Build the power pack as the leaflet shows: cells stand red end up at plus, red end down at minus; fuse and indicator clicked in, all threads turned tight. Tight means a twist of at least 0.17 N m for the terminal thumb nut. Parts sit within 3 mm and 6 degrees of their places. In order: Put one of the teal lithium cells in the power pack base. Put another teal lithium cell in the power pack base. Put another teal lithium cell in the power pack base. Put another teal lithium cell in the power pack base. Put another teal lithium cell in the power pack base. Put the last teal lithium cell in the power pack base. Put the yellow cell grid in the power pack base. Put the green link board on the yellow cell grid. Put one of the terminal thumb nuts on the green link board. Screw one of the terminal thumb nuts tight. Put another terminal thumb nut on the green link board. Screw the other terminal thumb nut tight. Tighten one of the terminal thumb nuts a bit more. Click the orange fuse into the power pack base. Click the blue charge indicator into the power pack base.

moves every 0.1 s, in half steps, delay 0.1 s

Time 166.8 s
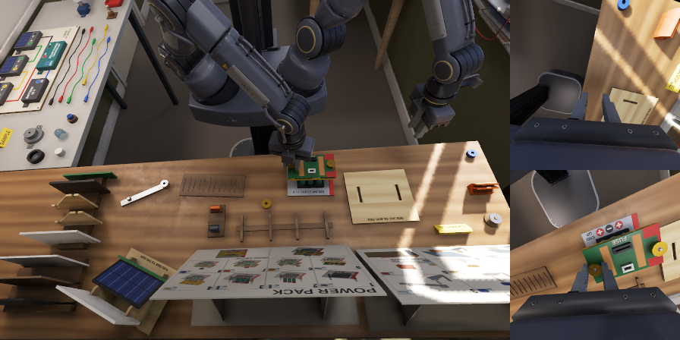C560 R505682353500600500592500460024e455570381 L592672371500600500517500401027e566558420

R498504503500606500500
R499504502500608500500
R499504502502608501500
R499504502502608501500
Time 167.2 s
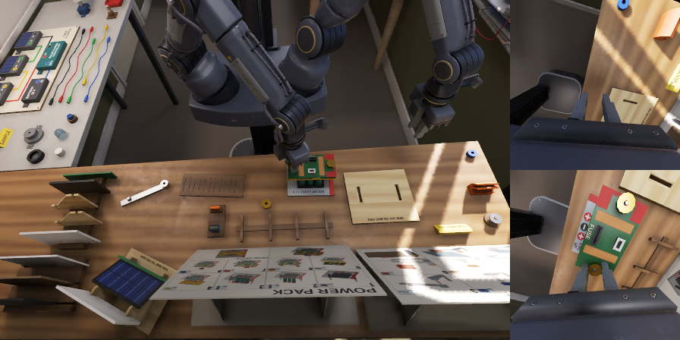C560 R505682354500600500533500406024e461568388 L592672371500600500517500401027e566558420

R499504502499604502500
R499504502499584502500
R499504502500560500500e518504513
R499504502500534500490
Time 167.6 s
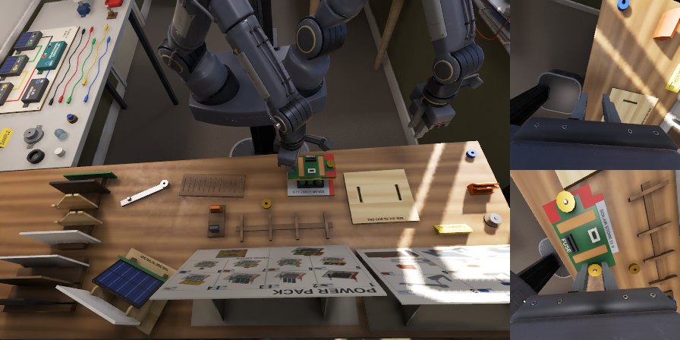C560 R505682354500600501465500406024e469568394 L592672371500600500517500401027e566558420

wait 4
R499498502500500500500
hold
hold
hold
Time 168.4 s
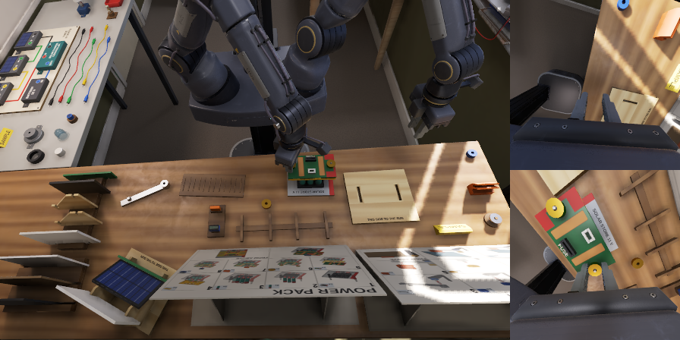C560 R505682354500600501456501410023e469568395 L592672371500600500517500401027e566558420

R499500502498476499510
R499502502498450499508
R499502502500424500500
R499500502500404500500
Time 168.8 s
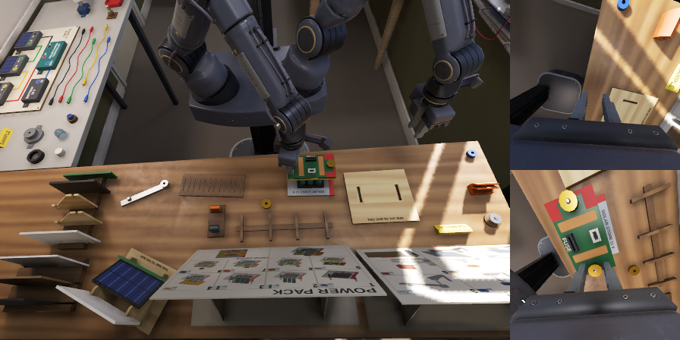C560 R505683354500600500480500402033e468568394 L592672371500600500517500401027e566558420

R499498502500392500500
R496498502500390500500
R496496502500390500500
R498496503501392498500e464508464
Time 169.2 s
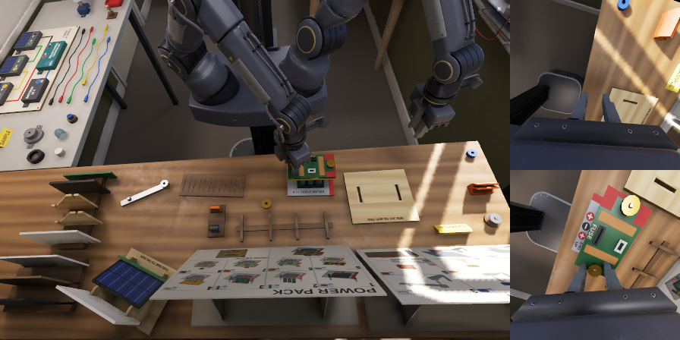C560 R505682354500600500558500418031e462568388 L592672371500600500517500401027e566558420

R499498502501394498500
R499498502500394500500
R499498502500392500500
R499500502500392500500
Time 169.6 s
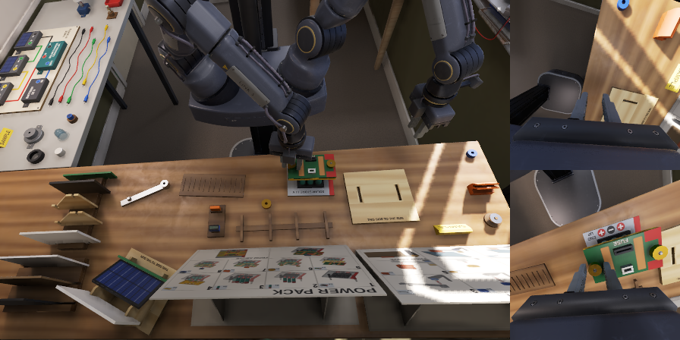C560 R505682354500600500597500476031e455570381 L592672371500600500517500401027e566558420

R498500503500394500500
R498498503501394498500e469520468
R499498502501390498500
R497500500500394500500
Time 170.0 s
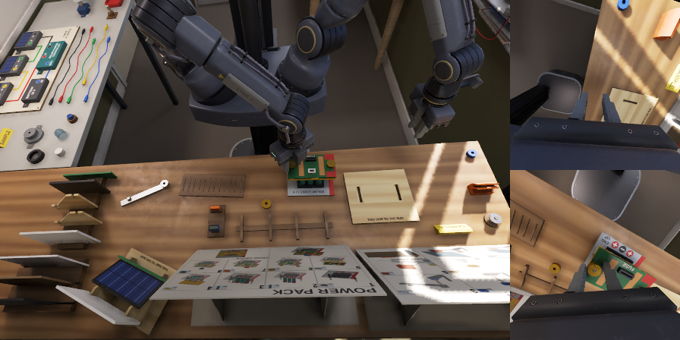C560 R505682354500600500577500564031e449573374 L592672371500600500517500401027e566558420

R499500502500416500500
R499500502500442500484
R498498503500482500500
R498498503500522500500
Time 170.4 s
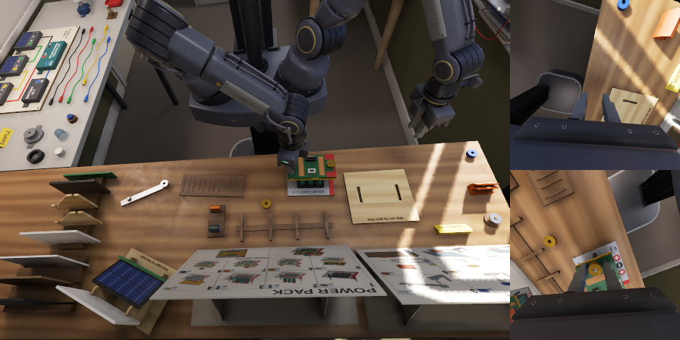C560 R505682353500600500533500595031e444577370 L592672371500600500517500401027e566558420

R498500503500564500500
R499502502500596500500
R499502502500610500500e524484522
R499504502499612502500
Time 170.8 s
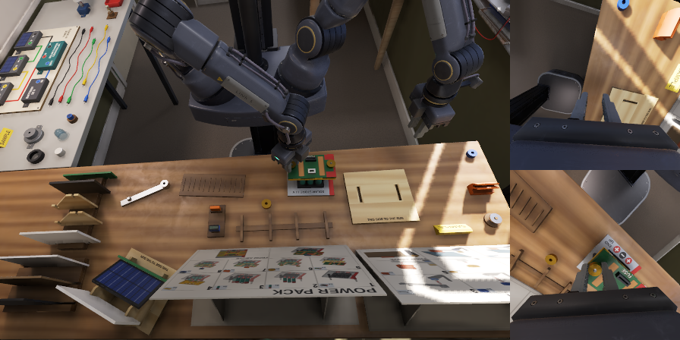C560 R505682354500600501577500564023e447575373 L592672371500600500517500401027e566558420

R499504502499610502490
R498504503500610500500
R498504503498612499500
R498504503499614502500
